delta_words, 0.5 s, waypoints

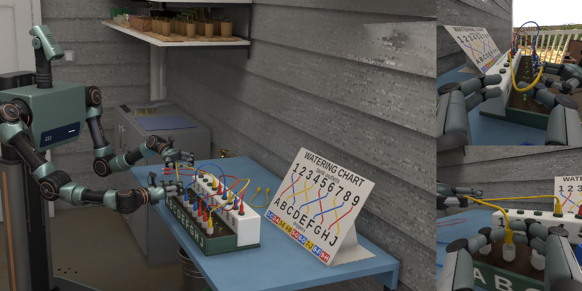R -131 726 1935, 77 -7 63, 63 -6 -77, 5, tips 0 -13 129, 12 8 130, -12 11 130. L -113 688 2050, 58 12 -81, -82 9 -57, 22, tips 0 20 129, 12 -19 130, -12 -19 130. Base. Camera 842, 1 28 96, 100 -2 0

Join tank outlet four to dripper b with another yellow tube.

R down 19 away 1 tipnear 1 tipleft 1 close 5t500513492i500491495m500490494 L left 1 away 2 tipaway 0 close 3t500497497i500499500m500500500
